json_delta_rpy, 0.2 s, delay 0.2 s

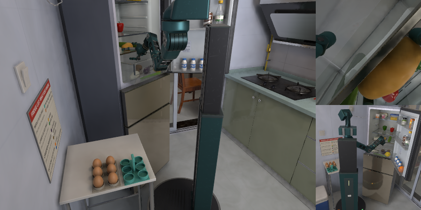R 481 -542 1247, 94 -28 -19, 22 11 97, 116, tips 0 -58 154, 59 34 152, -62 36 153. Base. Camera 16 1031 1529, 14 -90 -42, -99 -14 -2

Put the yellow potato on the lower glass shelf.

{"arm": {"grip": 0.95, "index": {"index_x": 1.4, "index_y": 0.8, "index_z": -0.1}, "middle": {"middle_x": -1.2, "middle_y": 0.9, "middle_z": -0.2}}}
